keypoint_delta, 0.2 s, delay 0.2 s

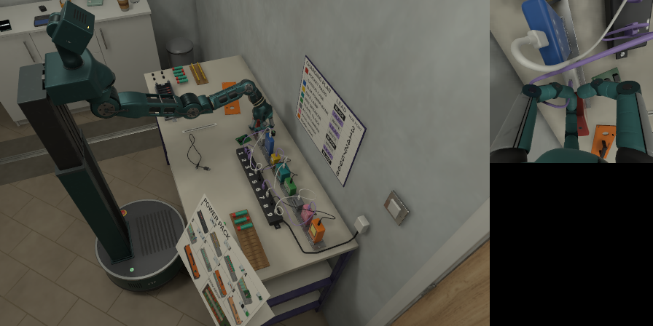R 100 1203 1213, 7 100 -1, -90 6 43, 6, tips 0 -5 140, 16 9 132, -8 5 142. Base. Camera 1298, 1 77 64, 100 -1 0

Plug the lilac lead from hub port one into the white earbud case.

R500503502504500498496501501t500508494i506504503m513492490 B500500500
